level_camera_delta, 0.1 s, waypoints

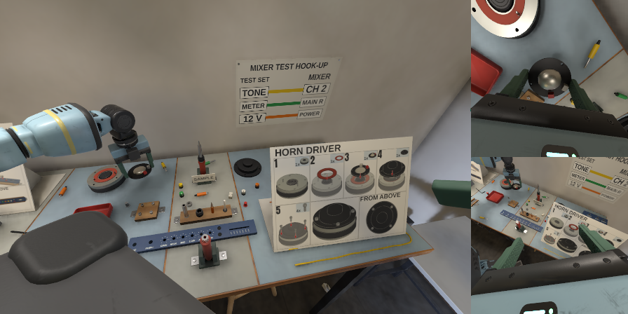R 215 93 132, -39 61 69, 71 -27 65, 110. L -357 450 503, -4 100 4, 78 1 63, 80. Base. Head 30 38. Camera 539, 0 62 79, 100 0 0

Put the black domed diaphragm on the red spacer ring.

R500500500500500500500 L492497501500482500496 B500500500 E495499
